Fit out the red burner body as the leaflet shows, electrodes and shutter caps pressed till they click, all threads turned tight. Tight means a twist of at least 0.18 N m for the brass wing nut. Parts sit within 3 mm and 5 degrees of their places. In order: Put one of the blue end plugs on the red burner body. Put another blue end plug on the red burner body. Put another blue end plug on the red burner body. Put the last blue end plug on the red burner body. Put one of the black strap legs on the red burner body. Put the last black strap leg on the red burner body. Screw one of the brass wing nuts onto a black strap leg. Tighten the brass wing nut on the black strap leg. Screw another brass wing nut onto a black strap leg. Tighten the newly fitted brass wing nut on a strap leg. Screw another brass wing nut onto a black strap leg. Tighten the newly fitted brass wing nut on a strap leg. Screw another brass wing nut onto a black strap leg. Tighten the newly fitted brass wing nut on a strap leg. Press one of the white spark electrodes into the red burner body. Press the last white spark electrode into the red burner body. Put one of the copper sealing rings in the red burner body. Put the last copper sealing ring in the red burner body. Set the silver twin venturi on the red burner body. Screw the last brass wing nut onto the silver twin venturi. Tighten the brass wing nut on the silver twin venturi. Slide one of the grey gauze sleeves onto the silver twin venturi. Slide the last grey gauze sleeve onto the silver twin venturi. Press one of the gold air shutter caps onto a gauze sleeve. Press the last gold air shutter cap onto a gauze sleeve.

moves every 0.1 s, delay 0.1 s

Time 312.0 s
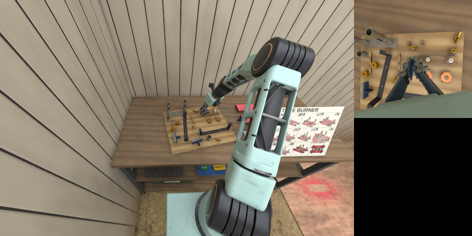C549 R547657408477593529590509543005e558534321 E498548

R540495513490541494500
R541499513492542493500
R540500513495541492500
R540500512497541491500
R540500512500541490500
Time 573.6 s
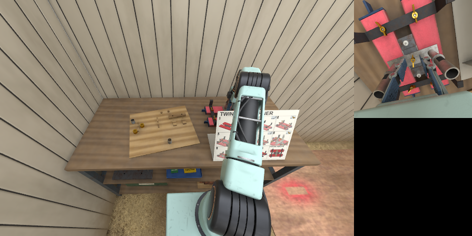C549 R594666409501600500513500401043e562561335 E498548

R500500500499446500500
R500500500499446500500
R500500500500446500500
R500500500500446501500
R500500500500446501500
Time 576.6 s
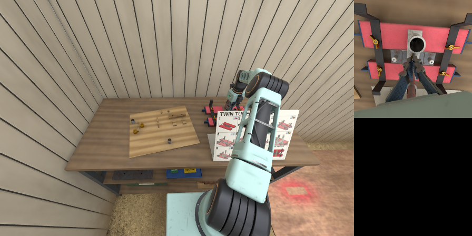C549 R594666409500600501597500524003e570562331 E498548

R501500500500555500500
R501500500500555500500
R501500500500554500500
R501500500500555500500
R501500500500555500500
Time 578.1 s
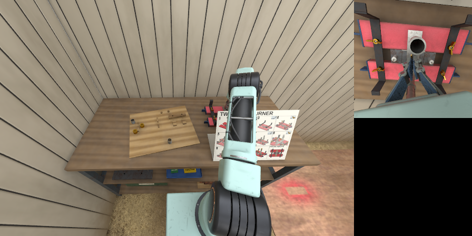C549 R594666409499600500403499474003e556563337 E498548

R501500499499538499500
R500500499499522499500
hold
hold
hold
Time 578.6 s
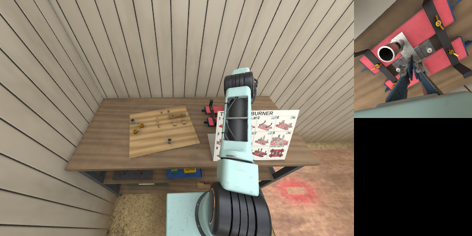C549 R594667409499600500405499531003e553565338 E498548

R501500499500500500537
hold
hold
hold
hold
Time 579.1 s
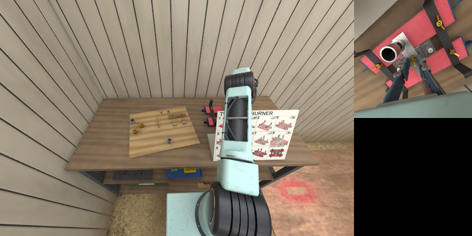C549 R594666409499600500405499531031e553564338 E498548

hold
R499500500500491500500
R499500500500476500500
R500500500500462500500
R501500501500452500500
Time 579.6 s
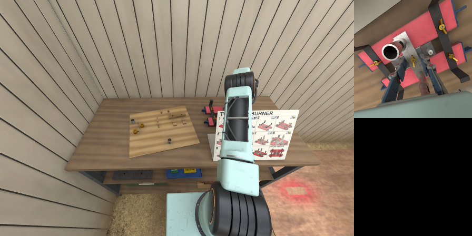C549 R594667409499600500400499507043e554564338 E498548

R500500501500447500500
R500500500500447500500
R500500499500446500500
R500499500500446500500
R500499500500446500500
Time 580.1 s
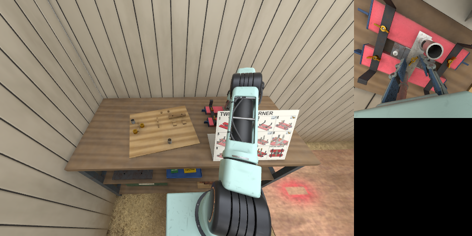C549 R594667409500600500433500426043e558563337 E498548

R500500500500446500500
R500501500500446500500
R500500500500446500500
R500500500499446500500
R500500500499446500500
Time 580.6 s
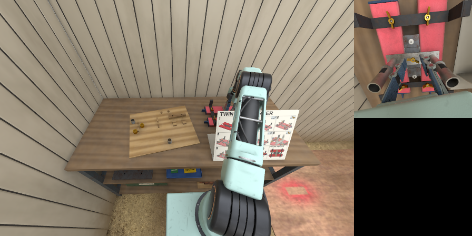C549 R594666409501600500539500408043e563562334 E498548

R500500500500446501500
R500500500500446501500e514500493
R500500500500446500500
R500500500500447500500
R499500500500446500500
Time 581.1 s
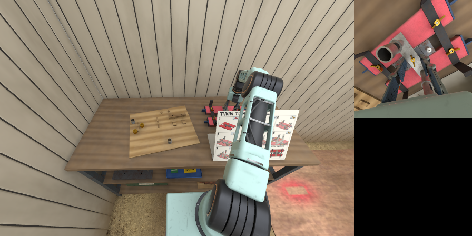C549 R594666409501600501599500486043e569562332 E498548

R500501500500446500500
R500501500500446500500
R500500500500447500500
R500500500500449500500
R500500500500457500500
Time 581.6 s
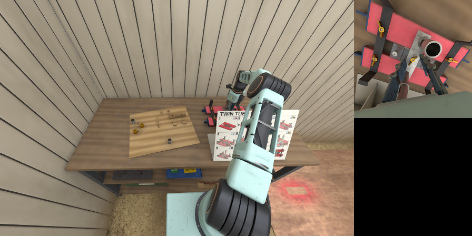C549 R593666409500600501570499571043e573563330 E498548

R500500500500470500500
R500500500500487500500
R500500500500497500460
R500500500500500500460
R500500500500500500460
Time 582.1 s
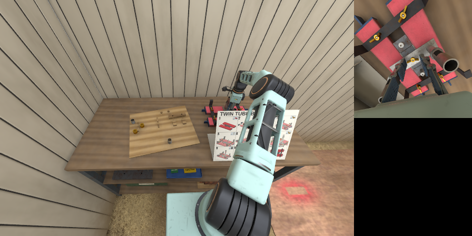C549 R594666409500600501531499595038e575564329 E498548

R500500500500500500464
hold
hold
R500500500500509500500
R500500500500524500500
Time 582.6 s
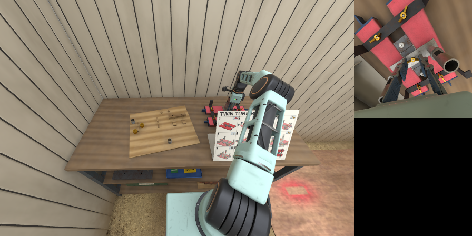C549 R593666409500600501531499595035e575564329 E498548

R500500500500538500500
R500500500500548500500
R500500500500553500500
R500500500500554500500
R500500500500554500500
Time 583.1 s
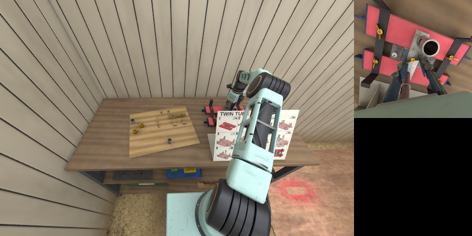C549 R594667409500600501587500550035e571562331 E498548

R500500500500554500500
R500500500500554500500
R501500500500554500500e493500503
R501500500500554500500
R501500500500554500500
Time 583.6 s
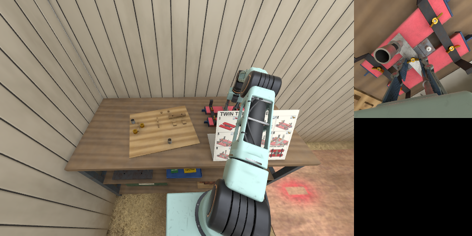C549 R594667409501600500587500451035e566561333 E498548

R501500500500554500500
R501500500500554500500
R501500500500554500500
R501500500500554500500
R501500500500555499500
